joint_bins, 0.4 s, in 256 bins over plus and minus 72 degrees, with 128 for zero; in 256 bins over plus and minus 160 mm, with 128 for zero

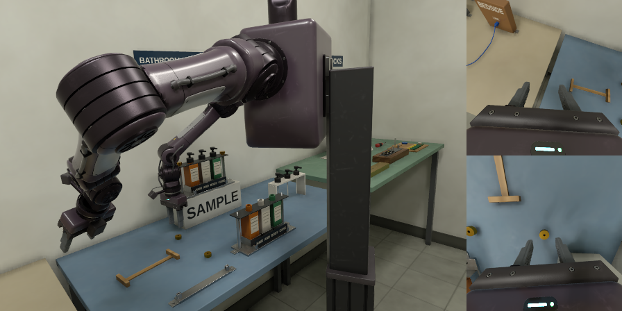R joints 75 12 -123 53 -51 8 -115, 549 -142 74, 0 0 -100, 96 -29 0, 46. L joints 41 82 -71 116 -22 -27 -86, 505 318 245, 64 -10 -77, -14 -99 1, 60. Torso joints 920. Base. Camera -142 786 589, 40 -89 -22, -91 -40 -7

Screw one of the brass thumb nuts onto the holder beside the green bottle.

126 126 127 124 129 129 127 106 128 128 128 128 128 128 128 138 128 128 128 128
